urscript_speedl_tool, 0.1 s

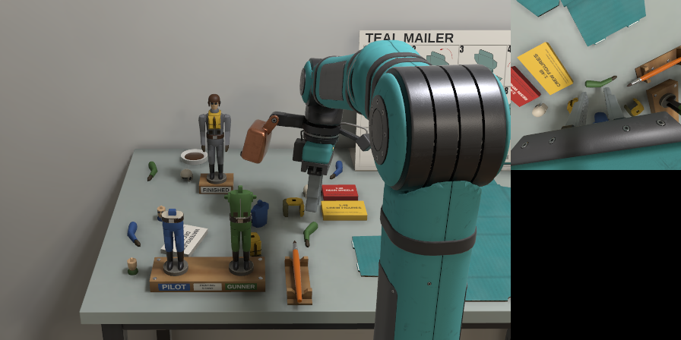R 106 656 1127, -9 99 -14, -20 -16 -97, 29. Base. Camera 718, 0 46 89, 100 0 0

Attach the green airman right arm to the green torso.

speedl(in_tool([0.006, 0.005, 0.003, -0.48, -0.35, -1.20]), a=5)
rq_move(187)
set_base([0.000, 0.000, 0.00])
